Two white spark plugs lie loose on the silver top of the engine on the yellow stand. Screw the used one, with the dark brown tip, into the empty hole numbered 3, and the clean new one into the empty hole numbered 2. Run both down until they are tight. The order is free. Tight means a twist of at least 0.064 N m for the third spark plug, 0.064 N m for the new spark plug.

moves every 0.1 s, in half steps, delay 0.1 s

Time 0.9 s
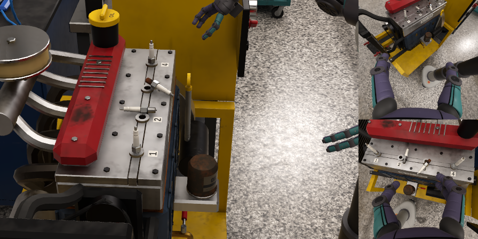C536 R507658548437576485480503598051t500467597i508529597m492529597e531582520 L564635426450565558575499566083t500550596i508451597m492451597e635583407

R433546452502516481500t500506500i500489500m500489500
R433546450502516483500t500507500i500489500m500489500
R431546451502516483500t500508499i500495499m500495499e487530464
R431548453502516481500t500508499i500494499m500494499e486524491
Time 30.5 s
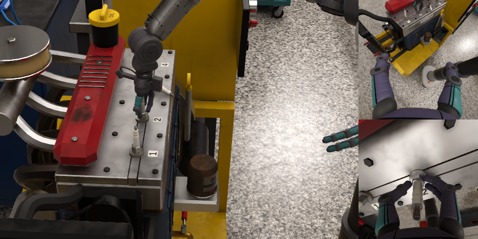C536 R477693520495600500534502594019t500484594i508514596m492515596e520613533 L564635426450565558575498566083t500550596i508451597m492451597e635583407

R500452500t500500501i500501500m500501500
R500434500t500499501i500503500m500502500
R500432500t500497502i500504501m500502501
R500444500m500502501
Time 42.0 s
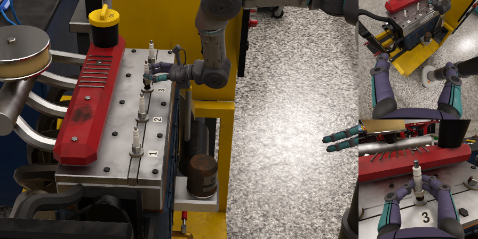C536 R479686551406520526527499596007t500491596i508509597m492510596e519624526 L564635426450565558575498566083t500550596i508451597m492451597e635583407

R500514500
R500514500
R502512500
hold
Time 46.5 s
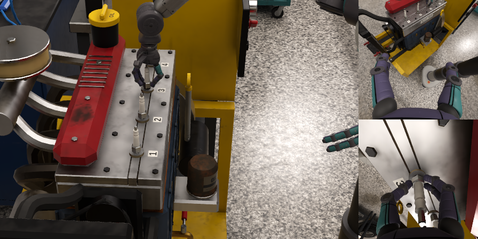C536 R479693551495600501406494533016t500486596i508513597m492513597e525616550 L564635426450565558575498566083t500550596i508451597m492451597e635583407

R500500500496586501500t500526484i500479489m500480489
R500500500494602501500t500529478i500475486m500476486
R500498500494604501500t500525483i500479489m500482491
R500498500494604501500t500521488i500482491m500486494
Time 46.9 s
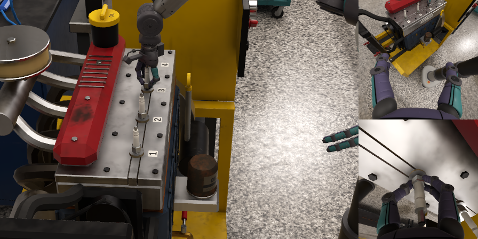C536 R479693551495600501450496587010t500489595i508511596m492509595e524615547 L564635426450565558575499566083t500550596i508451597m492451597e635583407

R498498500494604501500t500522486i500480490m500485493
R498498500494606501500t500520489i500483492m500487495e497496488
R500498500494606501500t500522487i500481491m500485494
R500498502494604501500t500524485i500479489m500484492
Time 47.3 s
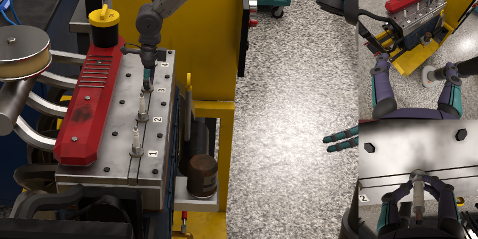C536 R479693551495600501527500596010t500488595i508511596m492509595e522614544 L564635426450565558575498566083t500550596i508451597m492451597e635583407

R500498502496604501500t500523486i500481490m500485493
R500498502496604501500t500519490i500485493m500489496
R500498502495602503500t500515493i500488495m500491497
R500498502495586503500t500506498i500496499m500497499
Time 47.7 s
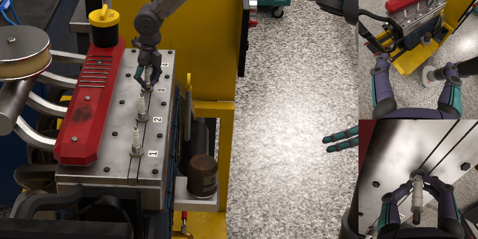C536 R479693551495600501587504549011t500488595i508511596m492509596e521613540 L564635426450565558575498566083t500550596i508451597m492451597e635583407

R500498502496564501500t500500499i500501500m500501500
R500498502498536500500t500500499
R500500502500512500500t500500499i500501500m500501500e502502508
Ri500501500
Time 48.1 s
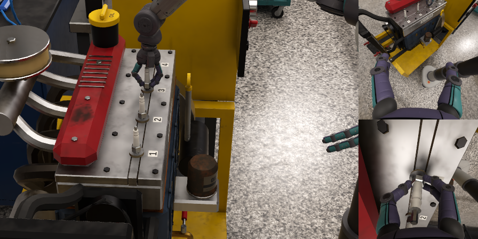C536 R479693551495600502598505520015t500485595i508512596m492511596e521613539 L564635426450565558575498566083t500550596i508451597m492451597e635584407

Rt500498500i500503500m500503500
Rt500495500i500505500m500507500
Rt500494500i500505500m500509500
Rt500496501m500506501
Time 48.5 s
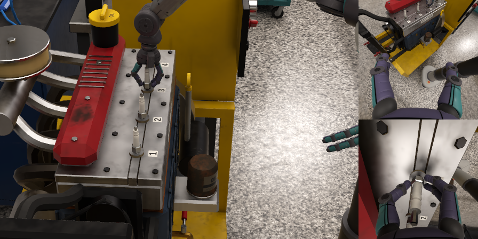C536 R479693551495600502598505520025t500480595i508517596m492518596e521613540 L564635426450565558575499566083t500550596i508451597m492451597e635584407

R500498500500492500500t500499501
R500498500502456500500i500502501
R500500498504416499500
R500500498506398499500i500501500
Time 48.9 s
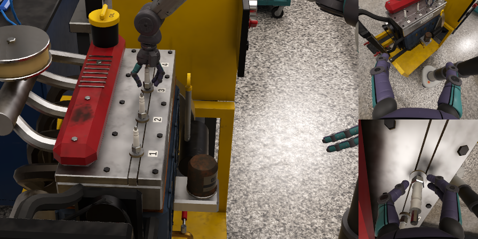C536 R478693551495600501586504551028t500480596i508519597m492519597e521614541 L564635426450565558575498566083t500550596i508451597m492451597e635584407

R502498500506394499500
R502498500506394499500
R500500500506396499500
R500500500506396499500
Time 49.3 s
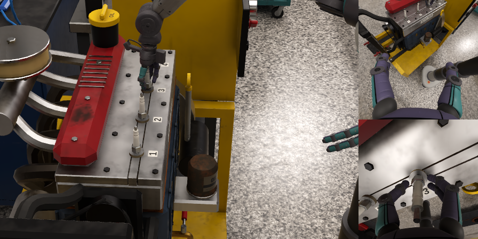C536 R479693551495600502514499599028t500480596i508519597m492519597e522614544 L564635426450565558575498566083t500550596i508451597m492451597e635584407

R500500502504394499500
R500500500504394499500
R500498500506394499500
R500498500506394499500
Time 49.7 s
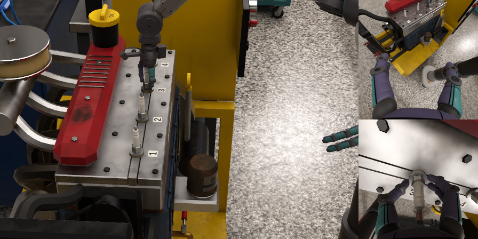C536 R479693551495600501447496585028t500480596i508519597m492519597e524615547 L564635426450565558575499566083t500550596i508451597m492451597e635584407

R500500500506394499500
R500500500506394499500e508508517
R500500500506394499500
R502500501506396499500
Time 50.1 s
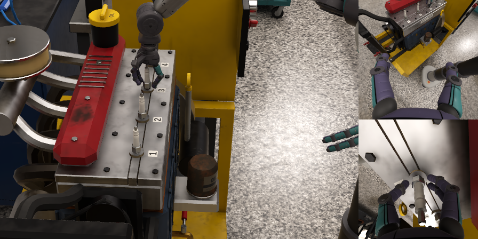C536 R478693551495600502401494510028t500480596i508519597m492519597e525617550 L564635426450565558575498566083t500550596i508451597m492451597e635583407

R502500500506396499500
R500498500506394499500
R500498500506394499500
R500500500505394497500
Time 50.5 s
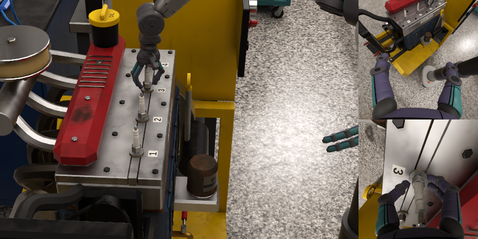C536 R478693551494600502417496444028t500480596i508519597m492519597e526618552 L564635426450565558575498566083t500550596i508451597m492451597e635583407

R500500500505394497500
R500500500506394499500
R502500501506394499500t500502500i500499500m500498500
R502498501506394499500t500504499i500498500m500497500
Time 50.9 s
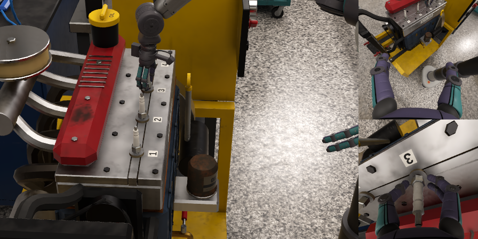C536 R479693551495600502482501402027t500481596i508519597m492519597e526619553 L564635426450565558575498566083t500550596i508451597m492451597e635583407

R500498500506394499500t500510497i500493498m500493498
R500500498504394499500t500501500i500499500m500499500
R500500500504396499500t500500501i500500501m500499501
R500500500506408499500t500498501i500498501m500497501
